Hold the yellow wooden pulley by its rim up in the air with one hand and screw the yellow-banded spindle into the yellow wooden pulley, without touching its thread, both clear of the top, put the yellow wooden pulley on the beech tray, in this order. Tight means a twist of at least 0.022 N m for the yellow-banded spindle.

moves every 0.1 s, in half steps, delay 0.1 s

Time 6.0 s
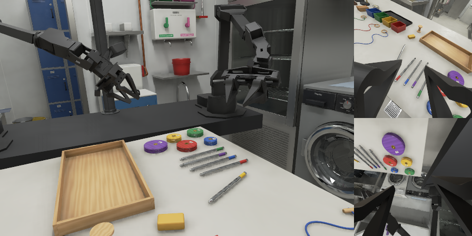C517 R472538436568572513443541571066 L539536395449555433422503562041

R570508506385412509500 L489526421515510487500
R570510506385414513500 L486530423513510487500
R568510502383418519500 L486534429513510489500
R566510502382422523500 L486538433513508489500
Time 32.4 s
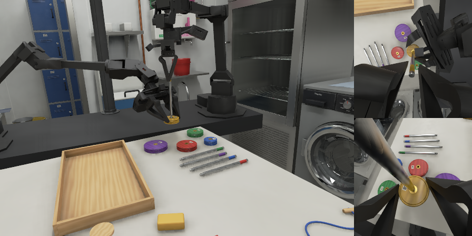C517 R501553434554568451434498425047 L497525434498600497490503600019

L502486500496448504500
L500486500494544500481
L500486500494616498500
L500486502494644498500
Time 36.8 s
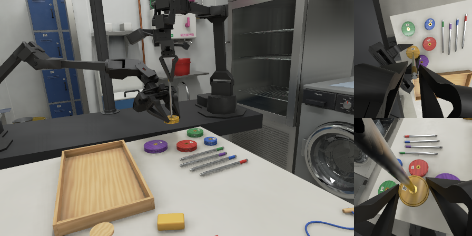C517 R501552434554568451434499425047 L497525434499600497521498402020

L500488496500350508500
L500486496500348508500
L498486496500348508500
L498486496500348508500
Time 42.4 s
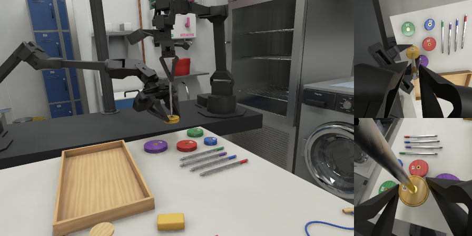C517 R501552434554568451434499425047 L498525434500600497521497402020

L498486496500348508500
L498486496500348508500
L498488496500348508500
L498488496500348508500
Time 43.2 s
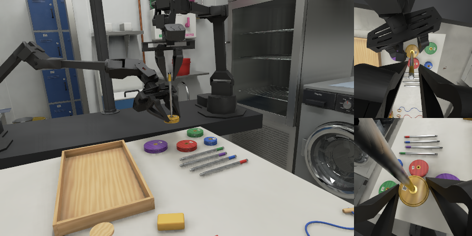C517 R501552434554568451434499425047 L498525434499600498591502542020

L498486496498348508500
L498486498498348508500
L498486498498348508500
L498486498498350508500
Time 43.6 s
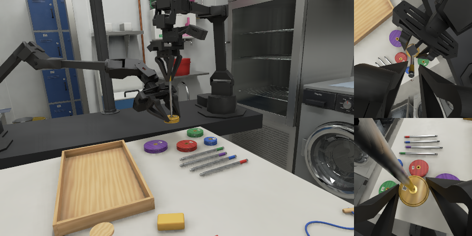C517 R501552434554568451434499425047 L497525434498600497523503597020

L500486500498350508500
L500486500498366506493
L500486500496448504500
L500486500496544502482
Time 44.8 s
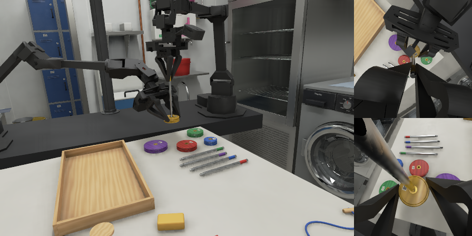C517 R501552434555568451434499425047 L497525434498600497571503570007

L502486498494650496500
L502486498494650496500
L502486496494650496500
L502486496494652496500
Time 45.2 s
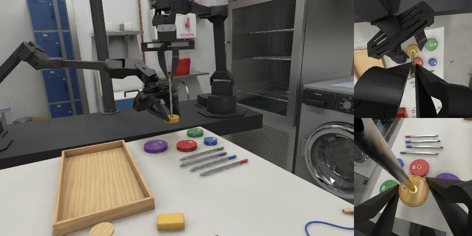C517 R501552435555568451434499425047 L497525434498600498597501477007

L502486496494650496500
L502486496494650496500
L502486496494650496500
L502486494492650496500
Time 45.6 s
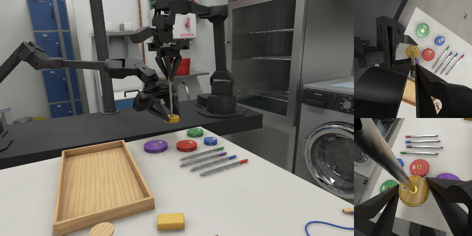C517 R501552435555568451434498425047 L497525434499600498543499410007

L504486494492652496500
L504488494492650496500
L502486494492650496500
L502486494492650496500
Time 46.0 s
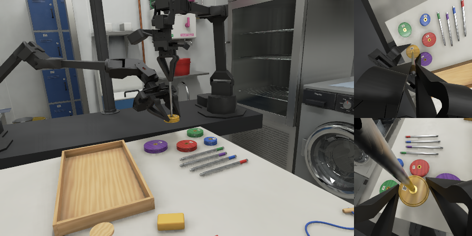C517 R501552434555568451434498425047 L497525434499600498456497410007

L502488496492652496500
L502488496492652496500
L502488496494652496500
L504488498494644496500
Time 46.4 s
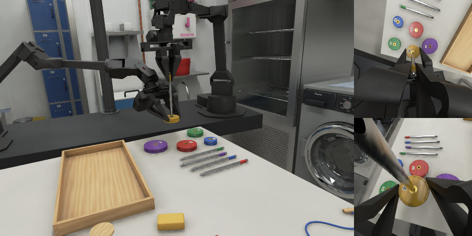C517 R501552434555568451434499425047 L497525434499600497402498478007

L504488498494602498500
L504488498496552500500
L504488498496516502500
hold
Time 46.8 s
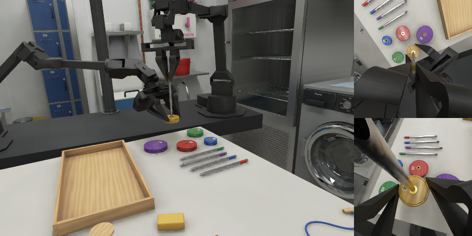C517 R501552434555568451433499425047 L497525434499600496406500533007

hold
L504488500498450504517
L504486500498400506513
L504486500500360508500
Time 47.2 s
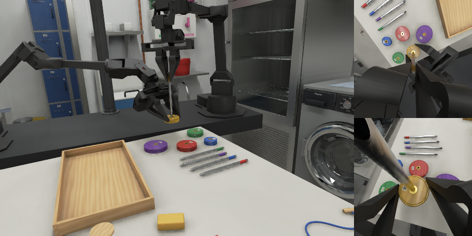C517 R501552434555568451434499425047 L497525434499600496402500521021

L504486500500350508500
L502486500500348508500
L502486500500348506500
L502486500500348506500
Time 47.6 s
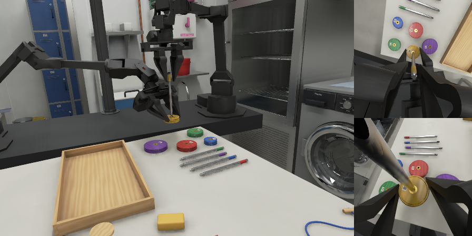C517 R501552434555568451434499425047 L497525434499600497421497438020

L502486498500350506500
L500486496500350508500
L498486496500350508500
L498486496500348508500
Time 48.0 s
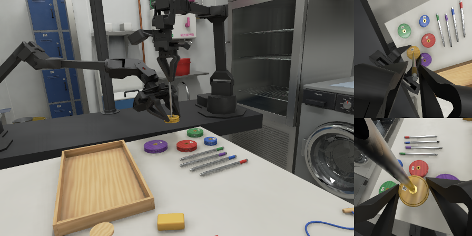C517 R501552434555568451434499425047 L498525434500600497498497400020

L498486496500348508500
L498486496500348508500
L498486496500348508500
L498486496500348508500
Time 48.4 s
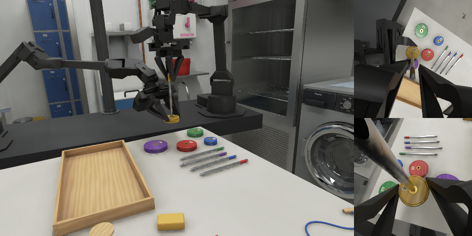C517 R501552434555568451434499425047 L498525434499600498577499437020

L498486496500348508500
L498486496500348508500
L498486496500348508500
L498486496498348508500
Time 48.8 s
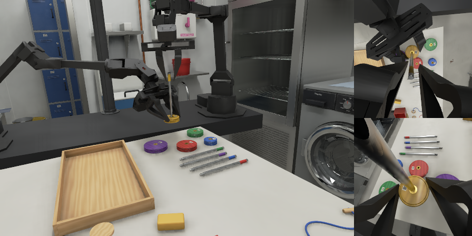C517 R501552434555568451434499425047 L498525434499600498599501510020

L498484496498350508500
L498484496498350508500
L500484498498350508500
L500484498498348508500
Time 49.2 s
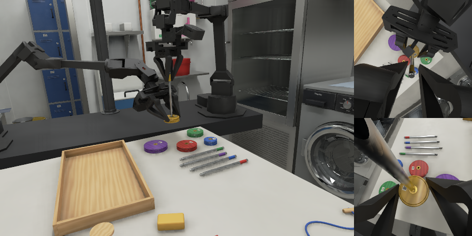C517 R501552434555568451434499425047 L497525434498600498545503589020

L502484498498348508500
L502482500498348508500
L502482500498366506493
L502482502496450504500
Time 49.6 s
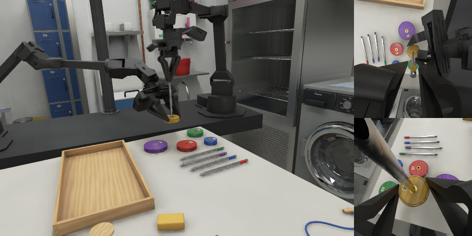C517 R501552434555568451434499425047 L497525434498600497457502590020

L500482502494546502482
L500482502494618498500
L500482502494644498500
L500484502494650498500
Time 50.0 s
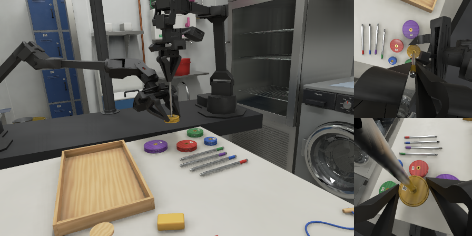C517 R501552434555568451434499425047 L497525433499600497468502595007

L500484502494650498500
L500484500494650498500
L500484500494650498500
L500484500494652498500
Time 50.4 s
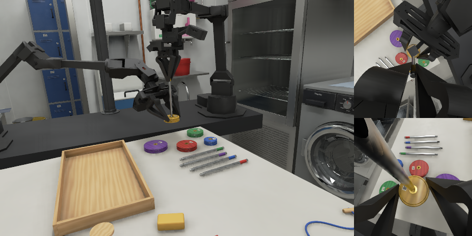C517 R501552434555568451434499425047 L497525434498600497563503578007

L502484500494652496500
L502484498494650496500
L502484498494650496500
L502484498494652496500
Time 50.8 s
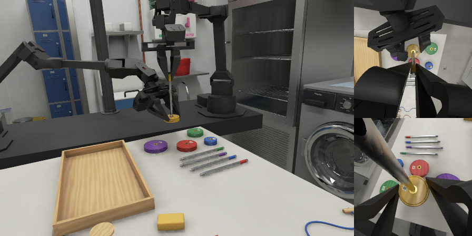C517 R501552435555568451434499425047 L497525434498600498600502499007

L502484496494652496500
L502484496494650496500
L502484494494650496500
L502486494494650496500
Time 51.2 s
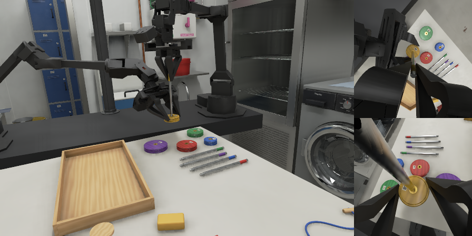C517 R501552435555568451434498425047 L497525434499600498570500429007

L504486494492652496500
L504484494492652496500
L502484494492650496500
L504484494492650496500
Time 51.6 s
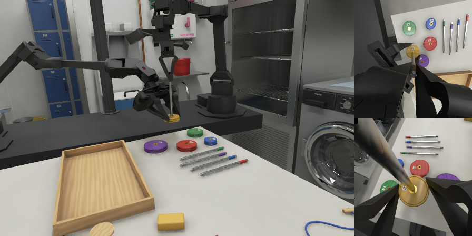C517 R501551435555567451434498425047 L497525434499600498488498401007

L502486494492652498500
L504486494492652498500
L504484496494650498500
L504484498494650496500
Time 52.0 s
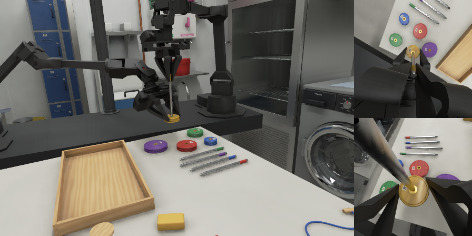C517 R501551434555567450434499425047 L497525434499600497415498448007

L504484500494642498500
L504484500494600500500
L502484500496552502500
L502484500496516502500
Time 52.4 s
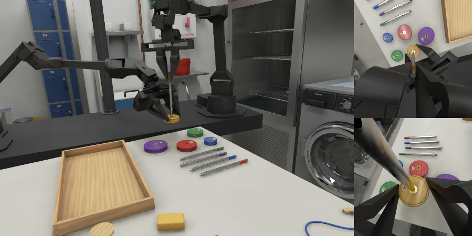C517 R501551434555568451433499426047 L497525434499600497405500530007

hold
L502484500496492502517
L502484500496452504500
L502484500498402506500
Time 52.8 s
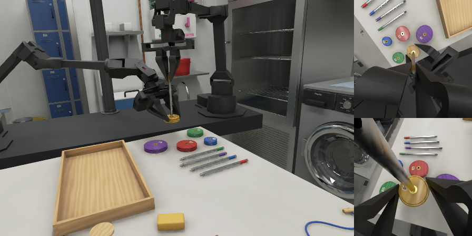C517 R501551434555568451433499425047 L497525434499600497406500533019

L502484500498366508496
L502484500498352508500
L502484500498350508500
L502484500500348508500
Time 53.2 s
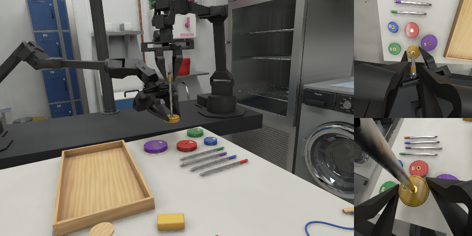C517 R501551434555568451434499425047 L497525433499600497405498468020

L502484502500348508500
L502484502500348508500
L502484500500348508500
L500482500500348508500
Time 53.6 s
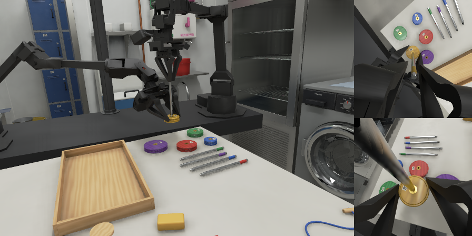C517 R501551434555568451434499425047 L498525434500600497477497403020

L500482500500350508500
L500482498500348508500
L498482498500348508500
L498482496500348508500
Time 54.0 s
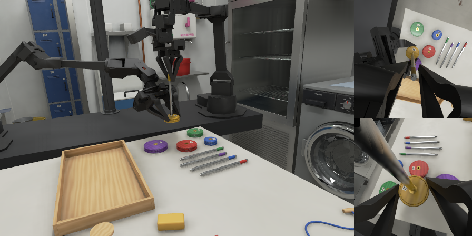C517 R501551434555568451434499425047 L498525434500600498561499421020

L498484496500348508500
L498484496500348508500
L500486496500348508500
L500484496498348508500
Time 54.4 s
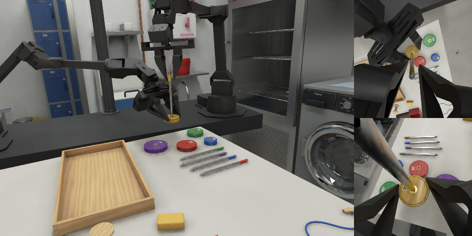C517 R501551434555568451434499425047 L498524434499600498600501499020

L500484496498348508500
L500484496498348508500
L500484498498350508500
L500484498498348508500
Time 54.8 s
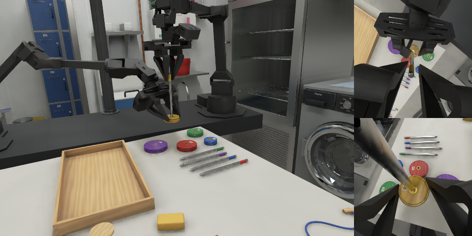C517 R501551434555568451434499425047 L497524434498600498563503578020

L502484498498348508500
L502484500498348508500
L502484500498350508500
L502482500498366506493
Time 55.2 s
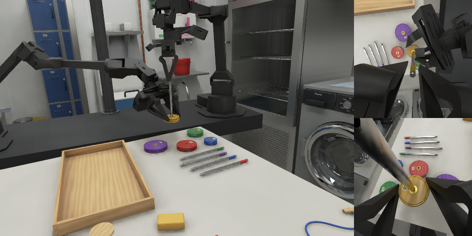C517 R501551434555568451434499425047 L497525433498600497478502598020

L500482502496448504500
L500482502494544502482
L500482504494618500500
L500482504494646498500
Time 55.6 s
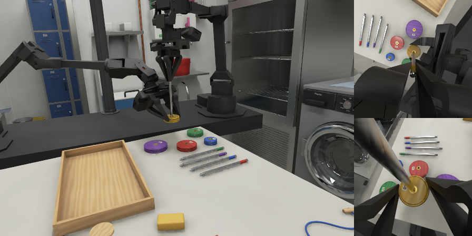C517 R501551434555568451434499425047 L497525433499600497449502586007

L500482502494652498500
L500482502494652498500
L502484502494650498500
L502484500494650498500
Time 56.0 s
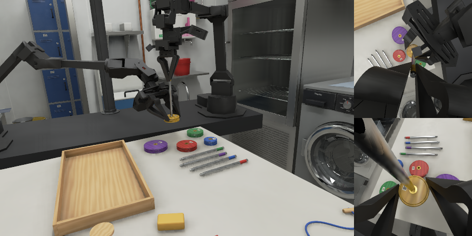C517 R501551434555568451434499425047 L497525434498600498544503590007

L502484500494650498500
L502484500494652498500
L502484500494650496500
L502484500494650496500
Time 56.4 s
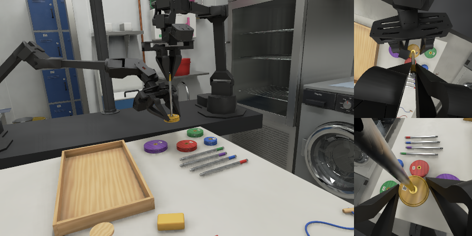C517 R501551434555568451434499425047 L497525434498600498598502521007

L502484498494650496500
L502484496494652496500
L502484496494652496500
L502484494494650496500
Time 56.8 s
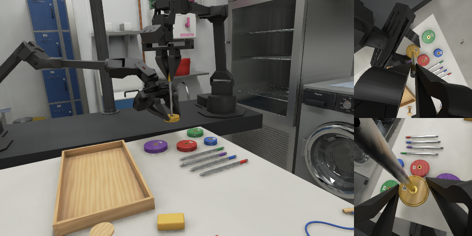C517 R501551435555567451434499425047 L497525434499600498578500437007

L502484494494650496500
L502484492492650496500
L502484492492652496500
L502484492492650498500
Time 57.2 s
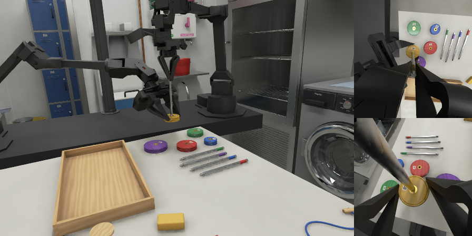C517 R501551435555567451434499425047 L497525434500600498500498400007

L502484494492650498500
L502484494492650498500
L502484496492652498500
L504484496494650498500
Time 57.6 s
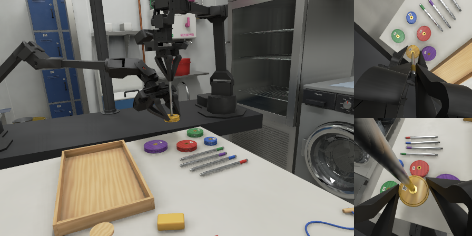C517 R501551434555567451434499425047 L497525434500600497422498438007

L504484498494650498500
L504484500494642498500
L502484500494600500500
L502484500494552502500
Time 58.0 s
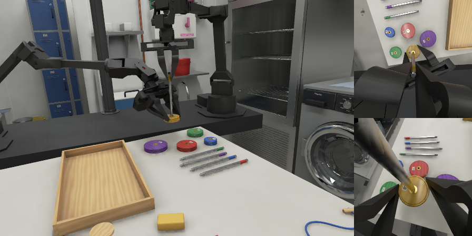C517 R501551434555567450433499425047 L497525434499600497401500511007

hold
hold
L502484500496452504517
L502484502498402506513
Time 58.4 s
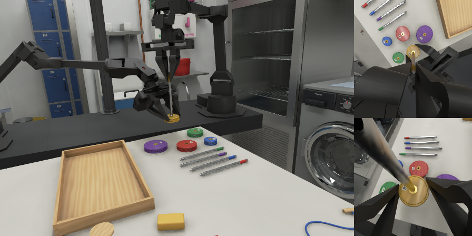C517 R501551434555567450433499425047 L497525433499600497405500532007

L502484502498360508500
L502484502498350508500
L502482502500350508500
L502482502500350508500
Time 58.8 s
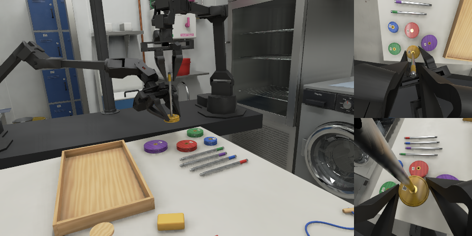C517 R501551434555567450434499425047 L497525433499600497410498456020

L502482502500350508500
L500482500500350508500
L500482498500348508500
L500482498500348508500
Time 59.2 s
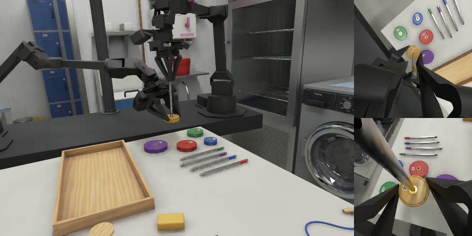C517 R501551434555567450434499425047 L497525434500600497477498403020

L500482498498348508500
L500484498500348508500
L498484498500348508500
L498484498500348508500
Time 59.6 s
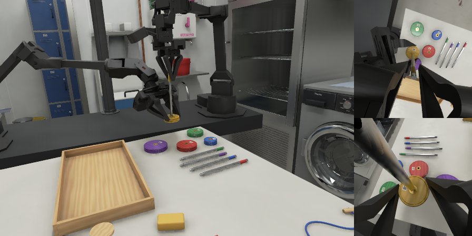C517 R501551434555567450434499425047 L498524434500600498561499421020

L498482496500348508500
L498482496498348508500
L500484496498348508500
L500484496498348508500
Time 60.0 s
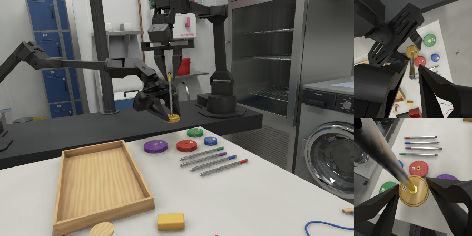C517 R501551434555567450434499425047 L497524434499600498600501499020

L500484498498348508500
L500484498498348508500
L500484498498348508500
L500484498498348508500
